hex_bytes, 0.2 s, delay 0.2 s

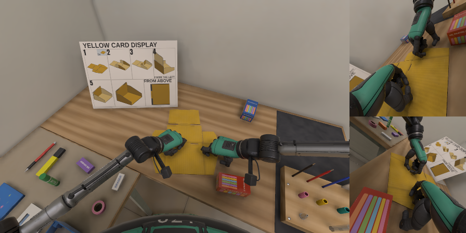R 155 577 253, -7 100 6, -87 -9 48, 26, tips 16 18 106, 16 75 107, 6 44 74, -10 40 66, -21 39 60. L 11 576 293, 16 98 14, -74 21 -64, 0, tips 18 -39 106, 19 -56 108, 6 -43 75, -10 -40 66, -21 -39 60. Base. Head 0 49. Camera 575, 0 78 63, 100 0 0

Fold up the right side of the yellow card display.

80D875815800800800B9A800800800800800800800800800800800800800800800800800800800800800FFA800800800800800800800800800800800800800800800800800800800800
